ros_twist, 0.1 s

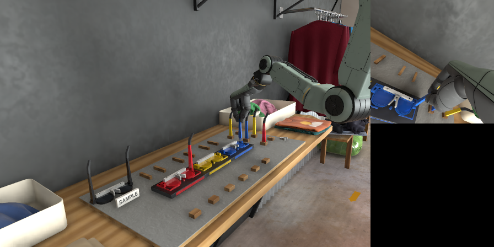R 637 -13 141, 6 -1 -100, 98 18 6, 0, tips 21 45 148, 22 67 151, 8 54 76, -14 52 67. Base. Camera -265 715 436, 86 -44 -26, -47 -88 -5

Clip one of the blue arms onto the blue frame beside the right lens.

twist: {linear: {x: 0.000, y: 0.000, z: 0.006}, angular: {x: -0.06, y: -0.07, z: 0.31}}
gripper: {position: 0.000}
thumb: {thumb_x: 0.000, thumb_y: 0.000, thumb_z: 0.000}
index: {index_x: 0.000, index_y: 0.000, index_z: 0.000}
middle: {middle_x: 0.000, middle_y: 0.000, middle_z: 0.000}
ring: {ring_x: 0.000, ring_y: 0.000, ring_z: 0.000}
cmd_vel: {linear: {x: 0.000, y: 0.000}, angular: {z: 0.00}}
